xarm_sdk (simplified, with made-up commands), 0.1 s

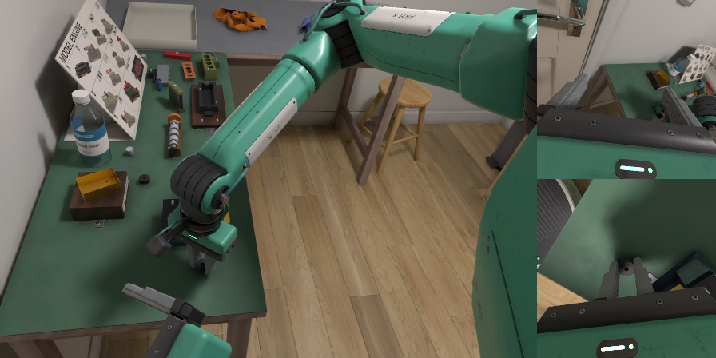R 473 -245 746, 0 1 -100, 97 -26 0, 22. L 470 28 984, 86 -31 -40, -17 -92 35, 110. Base. Camera 318 155 1379, 10 -72 -69, -97 -23 10
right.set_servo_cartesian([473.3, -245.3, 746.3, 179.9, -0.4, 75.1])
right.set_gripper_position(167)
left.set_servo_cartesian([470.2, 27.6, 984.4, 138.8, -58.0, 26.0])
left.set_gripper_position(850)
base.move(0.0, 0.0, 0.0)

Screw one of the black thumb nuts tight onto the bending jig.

right.set_servo_cartesian([474.5, -245.8, 765.2, 179.8, -0.2, 78.7])
right.set_gripper_position(0)
left.set_servo_cartesian([470.1, 27.6, 984.5, 138.7, -58.0, 26.2])
base.move(0.1, 0.1, 0.0)
